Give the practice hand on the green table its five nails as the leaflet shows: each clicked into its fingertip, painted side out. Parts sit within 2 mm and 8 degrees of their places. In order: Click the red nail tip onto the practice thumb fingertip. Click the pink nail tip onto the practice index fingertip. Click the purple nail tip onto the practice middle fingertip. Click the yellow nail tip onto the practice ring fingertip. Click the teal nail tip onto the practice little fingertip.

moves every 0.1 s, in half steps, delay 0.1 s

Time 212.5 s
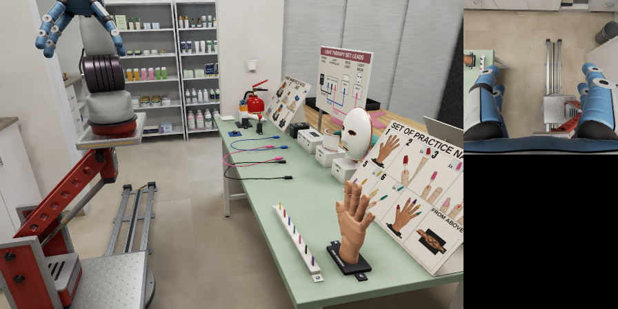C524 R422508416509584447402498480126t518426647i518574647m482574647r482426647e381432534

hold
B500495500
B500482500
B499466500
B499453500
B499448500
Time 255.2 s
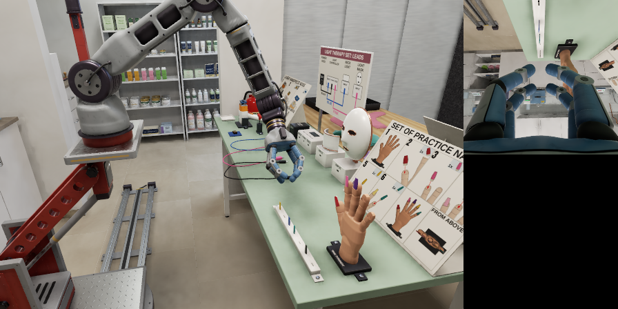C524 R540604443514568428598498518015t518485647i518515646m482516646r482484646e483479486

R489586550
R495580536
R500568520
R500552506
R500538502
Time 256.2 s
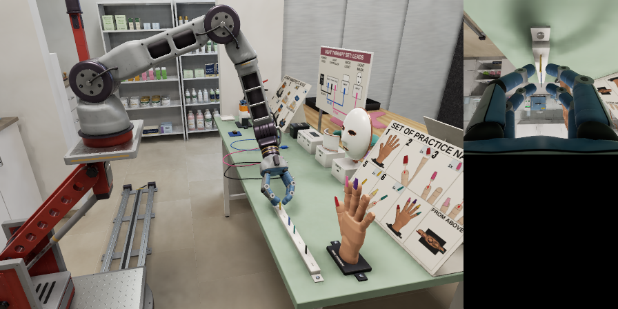C524 R538630453514568428598499517015t518485647i518515646m482516646r482484646e493500495

hold
Rt500504500i500497500m500498500r500503500
Rt500505500i500495500m500496500r500504500
Rt500505500
Rt500505500i500495500m500496500r500504500
Rt500505500i500495500m500496500r500504500
Rt500505500i500495500m500496500r500504500
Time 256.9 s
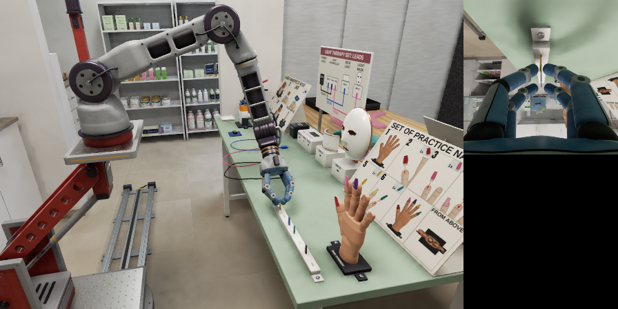C524 R538630453514568428598499518005t518490647i518511646m482512646r482488646e493500495

Rt500502500i500498500m500496500r500504500
Rt500500499i500500499m500496500r500504500
Rt500500499i500500499m500496500r500504500
Rt500502499i500498499m500500499r500501500
Rt500515493i500479490m500483490r500518490
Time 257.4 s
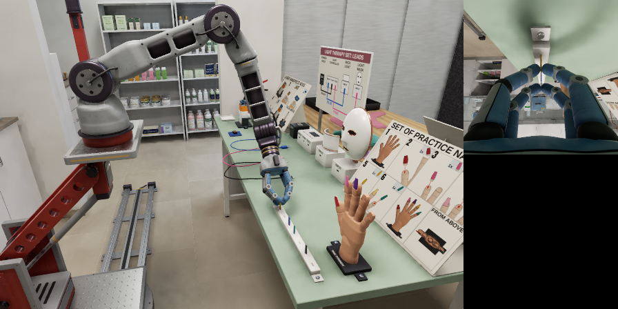C524 R538630453514568428598499518001t518492647i518509647m482508646r482493646e493500495

Rt500527484i500463476m500467477r500533476
Rt500533477i500455464m500458466r500542465
hold
R500494500m500460468r500540467
R500484500
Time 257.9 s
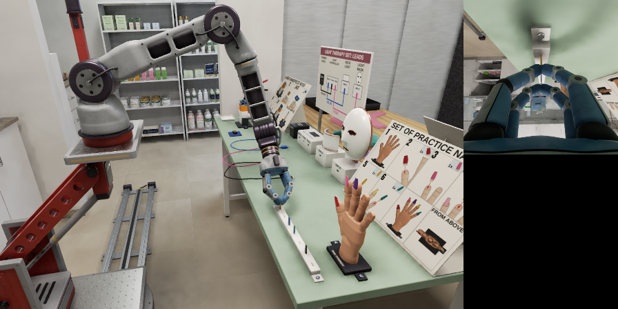C524 R538630453514568428598499517000t519496646i518507646m482505644r482496645e493500495

R502466496
R504446490
R509428474
R513420456504502502500
R517420438506502502500
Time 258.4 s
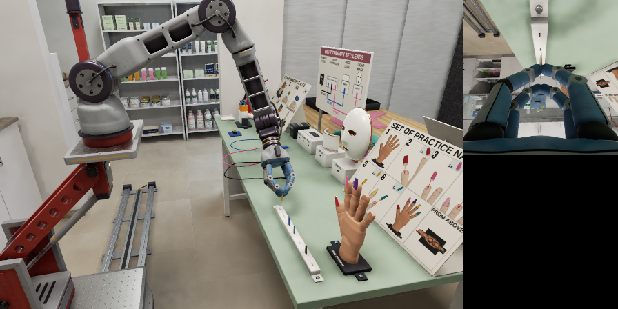C524 R539619450514568428598499518000t519496645i518507646m482505644r482496645e490491493

R523424428506500502500
R526432422506500502500
R528438419508500500500
R530442415508500500500
R534446413506500502500
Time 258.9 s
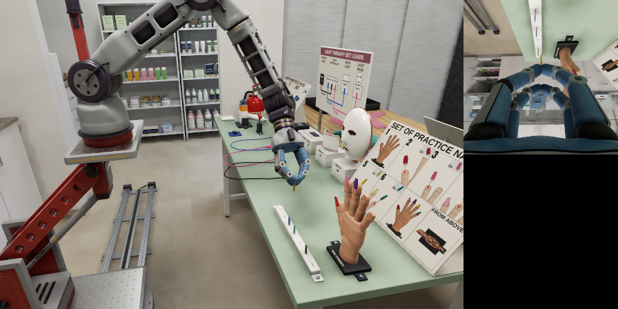C524 R545599431512573433599499517000t519496645i518507646m482505644r482496645e482477479

R536450413506500502500
R538454413508500500500
R540458411508500500500
R544462411506500500500
R550464413506500500500
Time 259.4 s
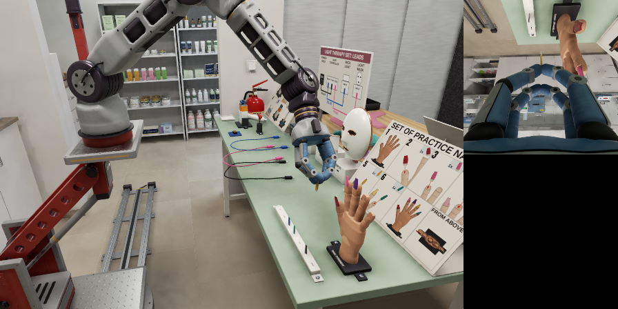C524 R554586408511578438599499517000t519496645i518507646m482505644r482496645e478475464

R556468417506500502500
R559478433506498502500
R559492459
R542498481
R520502494
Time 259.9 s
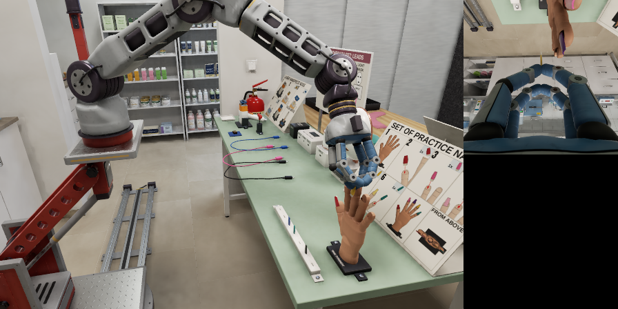C524 R569579389510581443599500517000t519496645i518507646m482505644r482496645e483487454

R504498500
hold
hold
R510502502500506500500
R518504504500510502500
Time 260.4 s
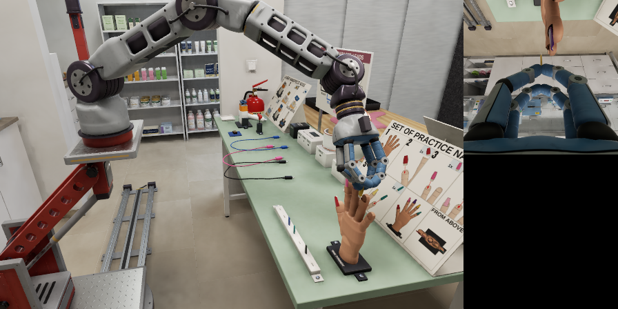C524 R571579388511581442598499517000t519496645i518507646m482505644r482496645e484490454

R516506504500508502500
R508504502
R504506502
R502510502
R500512502
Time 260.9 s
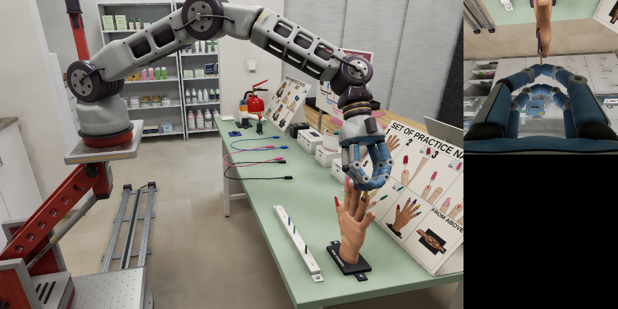C524 R574580389507581442599500512000t519496645i518507646m482505644r482496645e487495454

R500512502
R500514502
R500516502t500530479i500456464
R498518504
R498520504
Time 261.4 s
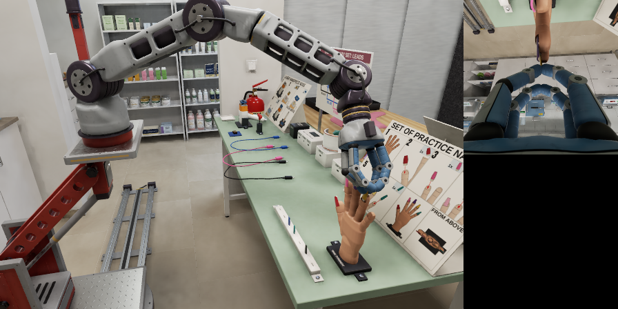C524 R575583389507581442599500512000t518496645i518507646m482505644r482496645e487496454

R498518502
hold
R498506498
R498500498
R500498498
